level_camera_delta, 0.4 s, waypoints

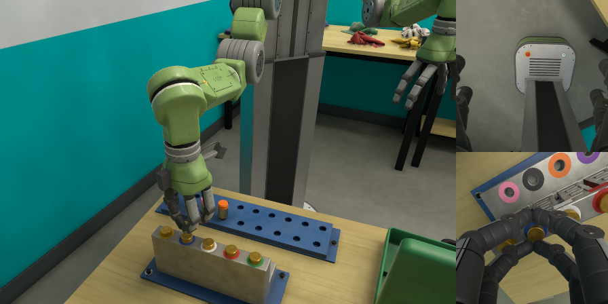R -73 446 491, 2 100 2, 68 0 -73, 0, tips 18 -6 146, 18 7 147, -18 7 146, -18 -6 146. L 477 312 774, 0 100 0, -92 0 -39, 126, tips 18 74 147, 18 -74 147, -18 -74 147, -18 74 147. Base. Camera 595, 0 51 86, 100 1 0

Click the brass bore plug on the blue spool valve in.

R503526497500500500500t500503498i500495498m500497499r500504499 L499500499 B500500500
